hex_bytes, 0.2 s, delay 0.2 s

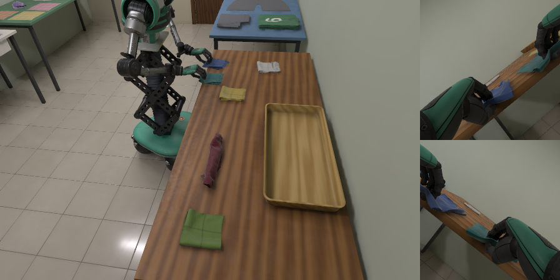R -77 893 1621, 67 75 4, 74 -67 3, 0, tips 16 45 120, 21 60 124, 4 60 124, -13 59 122, -28 61 109. L -43 892 1821, 62 74 -25, -69 67 28, 3, tips 16 -42 121, 21 -57 123, 4 -62 124, -13 -59 122, -28 -61 109. Base. Camera 1680, -2 66 75, 100 3 0

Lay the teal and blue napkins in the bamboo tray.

7FF8137EE844806804FFF80280E8028008008008007F08018008008008008008008007E87E87A77FA803F5A7E887682F8017D481C8007E280C80081180080080D800800800800
